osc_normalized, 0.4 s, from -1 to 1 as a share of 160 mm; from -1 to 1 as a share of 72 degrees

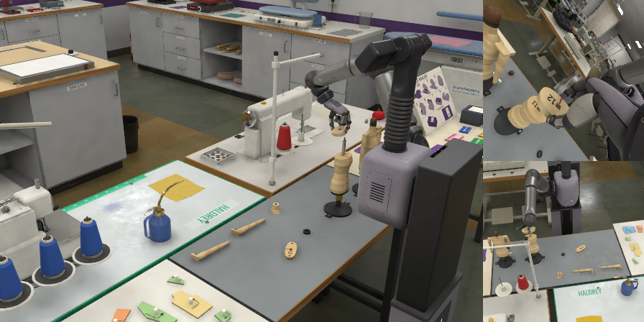R 396 -301 1096, -7 -1 -100, -99 -14 7, 25, tips 12 12 105, 13 63 105, 5 38 52, -9 36 47. Base. Camera -482 1240 1795, 60 -68 -43, -75 -66 0

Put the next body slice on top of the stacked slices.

[-0.079, 0.013, -0.043, 0.000, 0.001, -0.061, 0.76, 0.000, 0.000, 0.000, 0.000, 0.000, 0.000, 0.000, 0.000, 0.000, 0.000, 0.000, 0.000, 0.000, 0.000, 0.000]
